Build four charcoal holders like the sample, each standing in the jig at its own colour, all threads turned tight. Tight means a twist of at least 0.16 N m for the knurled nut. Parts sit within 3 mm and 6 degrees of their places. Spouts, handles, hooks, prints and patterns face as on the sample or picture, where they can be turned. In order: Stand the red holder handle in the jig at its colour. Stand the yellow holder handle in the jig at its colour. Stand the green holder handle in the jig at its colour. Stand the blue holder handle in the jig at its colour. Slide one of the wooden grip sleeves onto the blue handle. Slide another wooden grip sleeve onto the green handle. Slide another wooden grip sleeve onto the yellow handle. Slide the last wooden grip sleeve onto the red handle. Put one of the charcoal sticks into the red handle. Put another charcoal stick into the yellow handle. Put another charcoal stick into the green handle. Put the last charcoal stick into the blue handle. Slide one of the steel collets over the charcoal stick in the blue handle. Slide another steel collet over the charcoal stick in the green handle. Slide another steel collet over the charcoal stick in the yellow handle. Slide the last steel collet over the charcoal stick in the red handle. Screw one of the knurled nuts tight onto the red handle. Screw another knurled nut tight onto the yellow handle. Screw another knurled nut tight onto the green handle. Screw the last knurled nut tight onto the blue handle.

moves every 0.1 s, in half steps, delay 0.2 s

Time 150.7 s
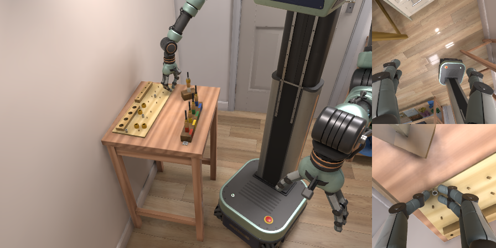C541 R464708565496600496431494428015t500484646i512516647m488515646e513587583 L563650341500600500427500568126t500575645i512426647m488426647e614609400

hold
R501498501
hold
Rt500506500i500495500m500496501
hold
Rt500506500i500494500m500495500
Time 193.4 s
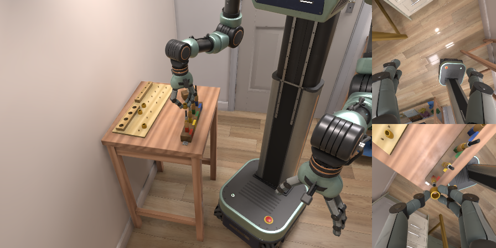C541 R486670474503600502587497550013t500485646i512515646m488515647e536624533 L564654341500600500427500568126t500575645i512426647m488426647e614613400

hold
hold
hold
R499514501500492500500
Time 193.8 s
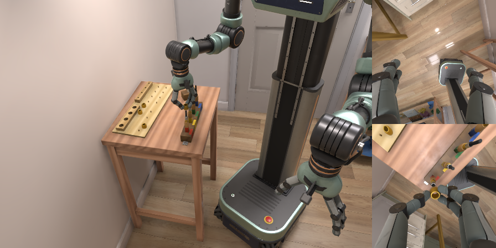C541 R487671474504600502586496551013t500485646i512515646m488515647e537624532 L563654341500600500427500568126t500575645i512426647m488426647e614613400

R499530501499486499500
R500538500499488499500
R501538501500492500500
R501532501
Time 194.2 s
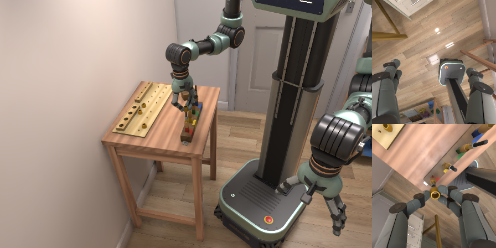C541 R487675474504600502583496556013t500485646i512515646m488515647e537624532 L564654341500600500427500568126t500575645i512426647m488426647e614613400

R501524501
R501524501
R501528501
R499526501
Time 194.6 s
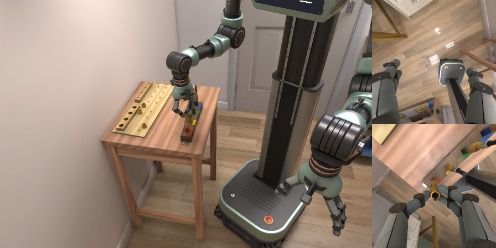C541 R487682474504600502581495559013t500485646i512515646m488515647e538624531 L564654341500600500427500568126t500575645i512426647m488426647e614613400

R499518501
R501510501
hold
Rt500508497i500495499m500493498
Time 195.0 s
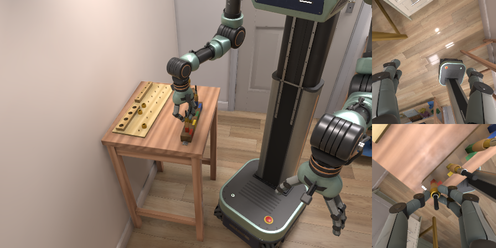C541 R486688474504600502581495559013t500485646i512515646m488515647e538624531 L564654341500600500427500568126t500575645i512426647m488426647e614613400

hold
R501500501500506500500t500511495i500492497m500490497
R501500504500530500500t500521490i500485494m500483493
R501500504500558500500t500529483i500478489m500475488
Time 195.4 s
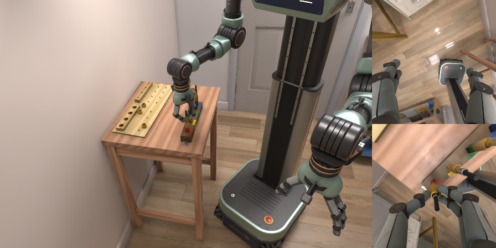C541 R486688474504600502581496559013t500485645i512515646m488515647e538624531 L564654341500600500427500568126t500575645i512426647m488426647e614613400

R501500504500586500500i500478490
R501500504499602501500t500526485i500480491m500477489
R501500504501608501500t500520490i500485494m500481492
R501498504500608500500t500522489i500483493m500479491
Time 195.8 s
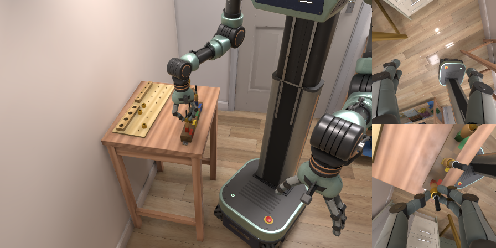C541 R487688474504600501597496522010t500487644i512514645m488514647e538624532 L564654341500600500427500568126t500575645i512426647m488426647e614613400

R503500503500608500500t500525486i500480491m500477489
R503500503500610500500t500523488i500482493m500479491
R503500503500612500500t500521489i500484493m500480491
R503500503500610500500t500524487i500481492m500478490
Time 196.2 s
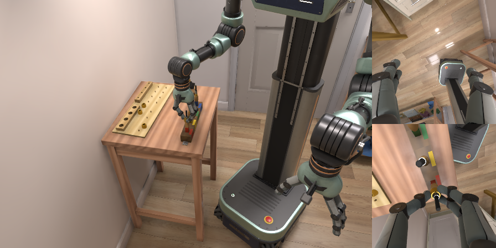C541 R487688474503600498584496446011t500487645i512514645m488514647e538623535 L564654341500600500427500568126t500575645i512426647m488426647e614613400

R504500501500610500500t500527485i500479491m500476489
R504500501500612500500t500528484i500478490m500475488
R504500501500610500500
R503500500500608500500
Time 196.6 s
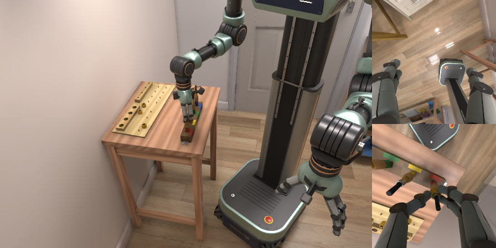C541 R487688475500600496515496401011t500487644i512514646m488514647e540623535 L564654341500600500427500568126t500575645i512426647m488426647e614613400

R503500500500608500500
R503500500499610499500
R503500500499612499500
R500500500500610500500
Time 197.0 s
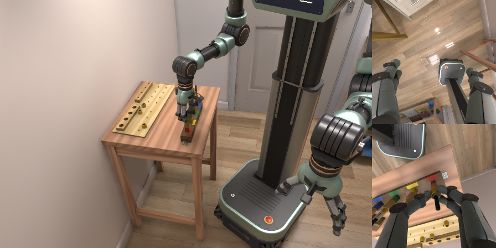C541 R487688474497600497439496421010t500487644i512514646m488514647e543623534 L564654341500600500427500568126t500575645i512426647m488426647e614613400

R500500500500608500500
R501500499500610500500
R501500499500612500500
R500500500499610499500
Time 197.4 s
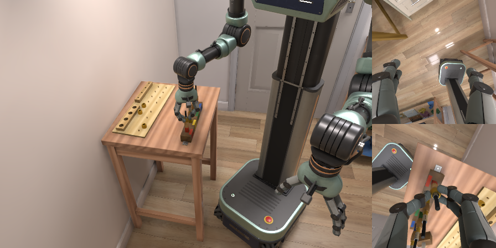C541 R487688474496600500400496491010t500487644i512514646m488514647e544623533 L564654341500600500427500568126t500575645i512426647m488426647e614613400

R499500499499610499500
R497500500500610500500
R499500501500610500500
R499500501500612500500
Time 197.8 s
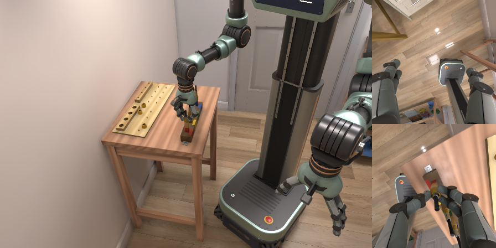C541 R487688474497600502426496567010t500487644i512514645m488514646e543624530 L564654341500600500427500568126t500575645i512426647m488426647e614613400

R499500501500612500500
R499500501500608500500
R499500501499594499500
R500500503499574499500
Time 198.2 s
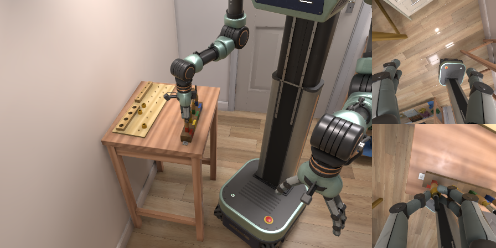C541 R487688473500600504489496599010t500487644i512514645m488514646e541624529 L564654341500600500427500568126t500575645i512426647m488426647e614613400

R500500503500544500500
hold
R501500501499502501500
hold
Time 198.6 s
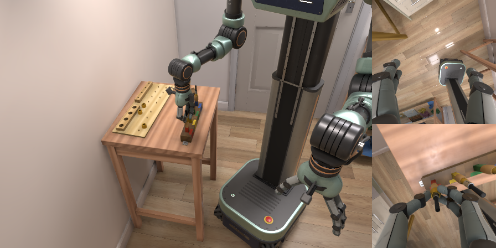C541 R487688474502600503551496586010t500487644i512514645m488514647e539624530 L564654341500600500427500568126t500575645i512426647m488426647e614613400

hold
R501500501500496500500t500521489i500483493m500480491
R501500501500490500500t500507497i500494498m500493498
R501500501500482500500t500499500i500501500m500501500
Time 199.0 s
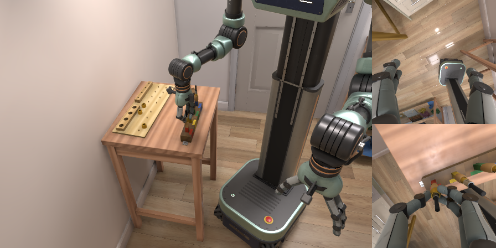C541 R487688474502600503552497585010t500487644i512514645m488514646e540624530 L564654341500600500427500568126t500575645i512426647m488426647e614613400

R501500501500472500500t500498500i500502500m500502500
R501500501500452500500t500498500i500503500m500503500
R503500503500432500500t500497500i500503500m500504500
R503500503500410500500i500503500
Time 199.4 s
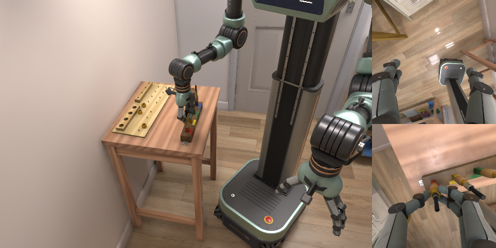C541 R487688474502600504541496591015t500484645i512516646m488515647e540624530 L564654341500600500427500568126t500575645i512426647m488426647e614613400

R503498503499392501500
R503496503499386501500t500498500i500501500m500502500
R504498504500386500500
R504500504500384500500i500501501
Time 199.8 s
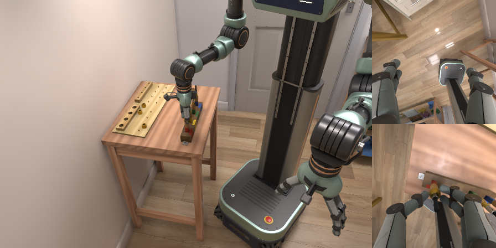C541 R487688474499600504477496597021t500481645i512519646m488519647e542624530 L563654341500600500427500568126t500575645i512426647m488426647e614613400

R501498504500386500500t500499501
R500498503500384500500
R499498504500386500500t500499500
R499498504500386500500
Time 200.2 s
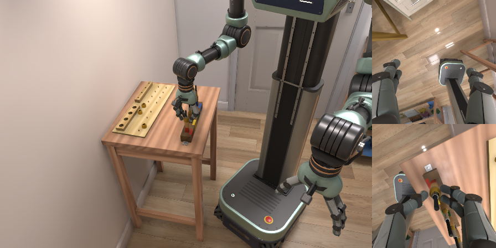C541 R488688474497600502411496546024t500479645i512520647m488520647e544624531 L564654341500600500427500568126t500575645i512426647m488426647e614613400

R500500503500386500500
R500500503500386500500
R500498503500384500500
R499498501500384500500
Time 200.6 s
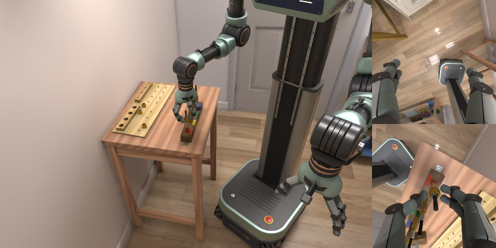C541 R487688474496600499407496463025t500479645i512521647m488520647e543623533 L564654341500600500427500568126t500575645i512426647m488426647e614613400

R499500501500386500500
R499500501500386500500
R499498501500384500500
R500498500500384500500
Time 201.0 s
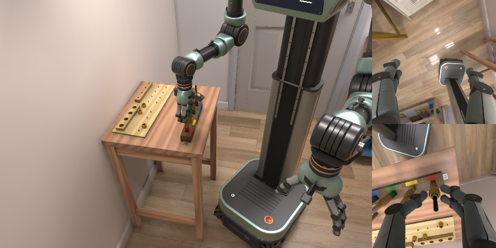C541 R487688474499600497468496405025t500479645i512521647m488520647e541623535 L564654341500600500427500568126t500575645i512426647m488426647e614613400

R500498500500384500500
R500498500500386500500
R499498499500386500500
R501498499500384500500
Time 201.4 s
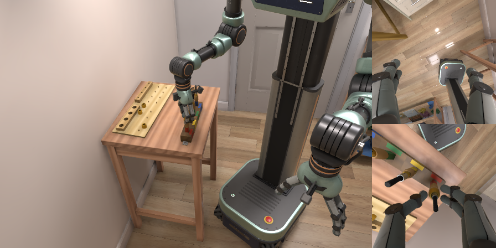C541 R487688474502600497551497414025t500479645i512521647m488520647e539623535 L564654341500600500427500568126t500575645i512426647m488426647e614613400

R503498500500384500500
R503500500500384500500
R501500499500388500500
R500498500500402500500
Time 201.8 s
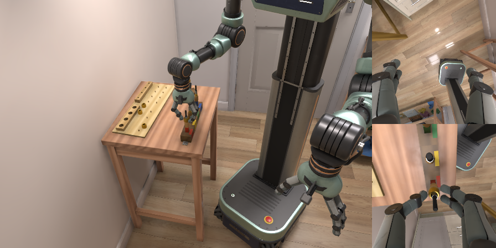C541 R487688474504600499596496473025t500479645i512521647m488520647e538624533 L563654341500600500427500568126t500575645i512426647m488426647e614613400

R501498501500420500500
R503498503500456500500
hold
hold
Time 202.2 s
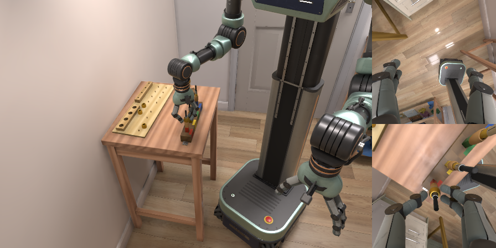C541 R487688474503600502585496553025t500479645i512521647m488520647e539624531 L564654341500600500427500568126t500575645i512426647m488426647e614613400

hold
R500500500499506501500t500504500i500495500m500495500
R500500500500512500500
R500500503500524500500t500504500i500495500m500495500
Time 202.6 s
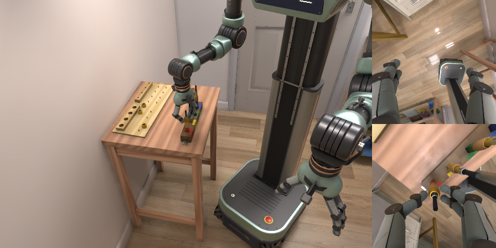C541 R487688474503600503581496559025t500479645i512521647m488520647e539624531 L564654341500600500427500568126t500575645i512426647m488426647e614613400

R500500503500536500500t500504500i500495500m500494500
R500500503500554500500t500499500i500499500m500495500
R500498503500572500500t500499500m500494500
R499498504500590500500t500506498i500495498m500496498
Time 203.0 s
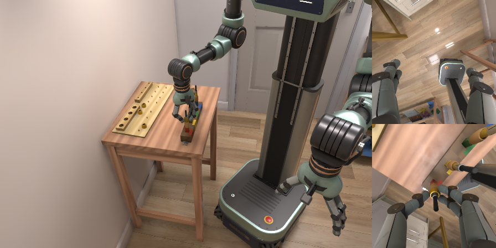C541 R487689474503600502590496544016t500483645i512516647m488515647e539624531 L564654341500600500427500568126t500575645i512426647m488426647e614613400

R499500504500606500500t500518493i500486495m500489495
R499500504500614500500t500524489i500482493m500484492
R501498504499614501500t500525487i500480491m500482491
R501498504499612501500t500526486i500478490m500480490
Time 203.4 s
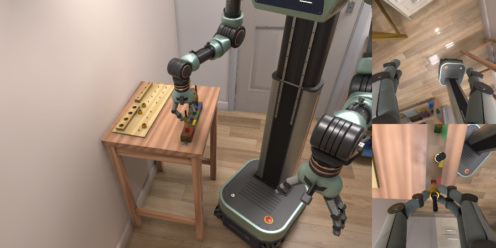C541 R486689474504600500599496490014t500483645i512515647m488512647e538624533 L564654341500600500427500568126t500575645i512426647m488426647e614613400

R501498504500616500500t500529484i500476489m500478489
R503498503500614500500t500528484
R503498503500614500500
R504498504500614500500
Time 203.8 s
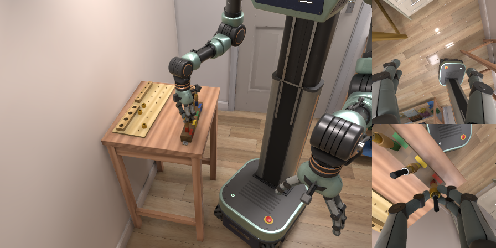C541 R486689474502600497549497413010t500485645i512514646m488511646e539623535 L564654341500600500427500568126t500575645i512426647m488426647e614613400

R506498503500614500500
R504498501500614500500
R504498501500614500500
R504498501500614500500
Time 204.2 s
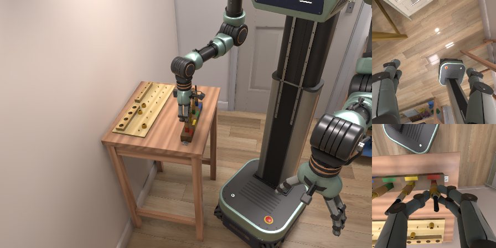C541 R487689475499600497467497406010t500485644i512514646m488511646e541623535 L563654341500600500427500568126t500575645i512426647m488426647e614613400

R503498500500616500500t500525487i500478490m500480490
R503498500500616500500t500528484i500476488m500477488
R503498500500614500500
R503498500500616500500t500525487i500478490m500480490
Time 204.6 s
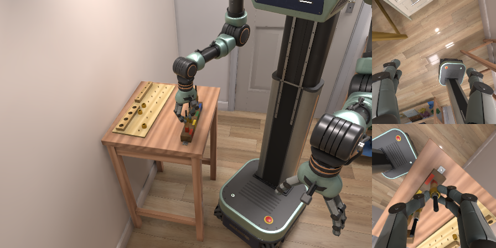C541 R487689475497600499407496464010t500485644i512514646m488511646e543623534 L564654341500600500427500568126t500575645i512426647m488426647e614613400

R501498499500614500500t500528484i500476488m500478488
R501500499500612500500
R501500499500612500500
R500498500500614500500m500478489
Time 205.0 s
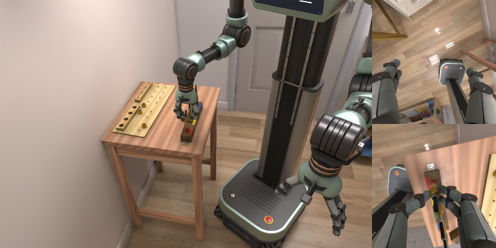C541 R487689474497600502412496547010t500485644i512514646m488511646e544624531 L564654341500600500427500568126t500575645i512426647m488426647e614613400

R500498500500612500500
R499498499500616500500
R497498500499610501500
R499498501499598501500t500525486i500478490m500480490
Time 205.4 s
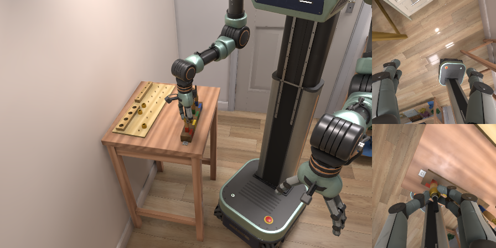C541 R487689474499600504477496597010t500485644i512514646m488511646e542624529 L563654341500600500427500568126t500575645i512426647m488426647e614613400

R501498501499578499500t500528485i500476489m500478489
R500498500499546499500t500526486i500478490m500480490
Rt500520491i500482493m500484493
Ri500483493
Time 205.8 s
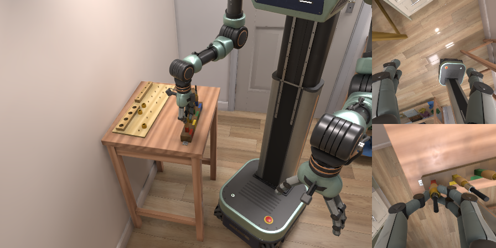C541 R487689474502600503546496588010t500485644i512514646m488511646e540624530 L564654341500600500427500568126t500575645i512426647m488426647e614613400

hold
Rt500515493i500487495m500488495
R500498503500496500500t500505498i500495499m500496499
R500498503500490500500t500499500i500501500m500501500
R501498501500482500500t500498500i500502500m500502500
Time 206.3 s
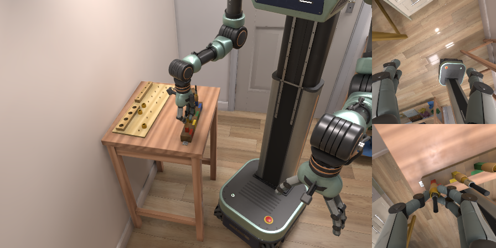C541 R487689473502600503552496585011t500485645i512514646m488511646e540624530 L564654341500600500427500568126t500575645i512426647m488426647e614613400

R501500501500472500500t500498500i500503500m500503500
R503500503500454500500t500497500i500504500m500504500
R503498503500434500500t500496500i500505500m500508500
R503498503499410501500t500497500
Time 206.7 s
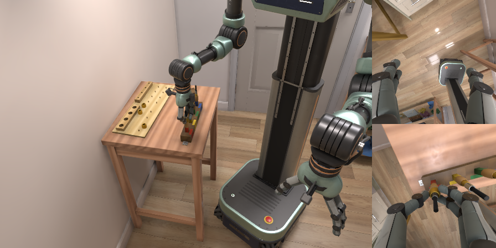C541 R487689474502600503540496592016t500482645i512516647m488514647e540624530 L564654341500600500427500568126t500575645i512426647m488426647e614613400

R503498503499392501500t500499500i500501500m500504500
R504498504500386500500m500501500
R503498503500384500500
R501498504500386500500
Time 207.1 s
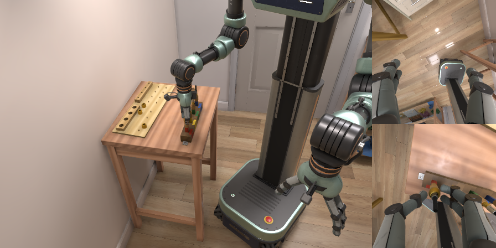C541 R487689474499600504478496598025t500478645i512521647m488521647e542624530 L564654341500600500427500568126t500575645i512426647m488426647e614613400

R501498504500386500500
R500498503500386500500
R500498503500382500500
R499498504500384500500
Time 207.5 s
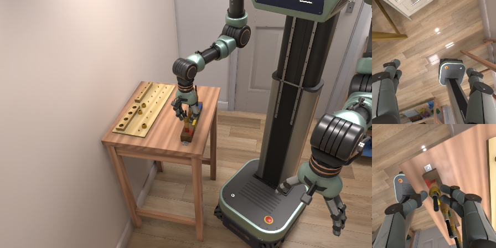C541 R487689474497600502412496547025t500478645i512520647m488521647e543624531 L564654341500600500427500568126t500575645i512426647m488426647e614613400

R499498504500384500500
R500500503500384500500
R500500503500386500500
R500498503500386500500
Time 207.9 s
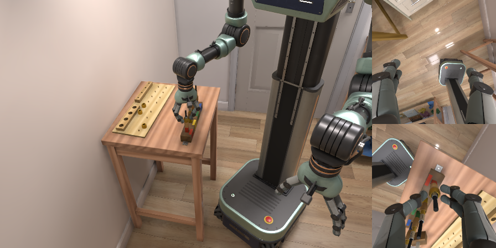C541 R487688474496600499407496463025t500478645i512520647m488521647e543623533 L564654341500600500427500568126t500575645i512426647m488426647e614613400

R499498501500384500500
R499498501499384499500
R499498501500382500500
R500500500500386500500
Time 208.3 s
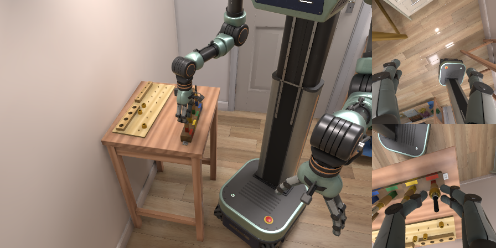C541 R487689475498600497467497406025t500478645i512520647m488521647e542623535 L564654341500600500427500568126t500575645i512426647m488426647e614613400

R500500500500386500500
R500498500500384500500
R500498500500384500500
R501498499500386500500
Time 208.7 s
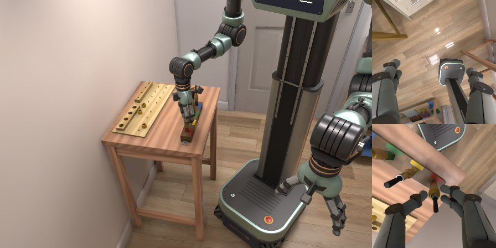C541 R487689474502600497551497414025t500478645i512520647m488521647e539623535 L564654341500600500427500568126t500575645i512426647m488426647e614613400

R501498499500384500500
R501498499500386500500
R501498499500386500500
R501498501500402500500
